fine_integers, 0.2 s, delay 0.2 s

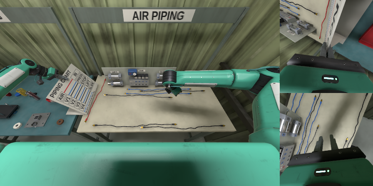R 530 -241 253, 24 -43 -87, -87 -49 1, 24. L 662 590 250, 34 -44 -83, 1 89 -47, 3. Base. Head 0 53. Camera 131 2 777, 60 0 -80, 0 -100 0
52959,-24063,25337,24266,-14070,6367,2438,66201,59021,24967,-1060,27195,-6735,281,0,0,0,21,9258

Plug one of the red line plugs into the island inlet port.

52962,-24074,25333,24274,-14079,6362,2438,66511,59059,24268,-1066,27202,-6750,4974,4,0,1,29,9260
